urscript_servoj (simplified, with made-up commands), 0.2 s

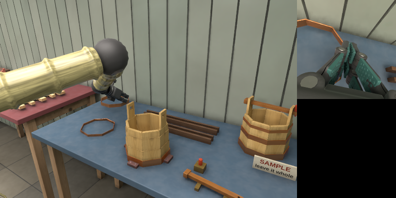R joints 103 9 60 94 37 52 100, 878 190 79, 77 24 -59, 29 -96 0, 2. Torso joints 592. Camera 274 -903 563, 54 75 -37, 81 -59 -3
servoj([1.7967, 0.1626, 1.0409, 1.6464, 0.6532, 0.9018, 1.7493])
rq_move(251)
set_torso([0.592])

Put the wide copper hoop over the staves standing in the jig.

servoj([1.8575, 0.2061, 1.0550, 1.7112, 0.7069, 0.9416, 1.7436])
rq_move(254)
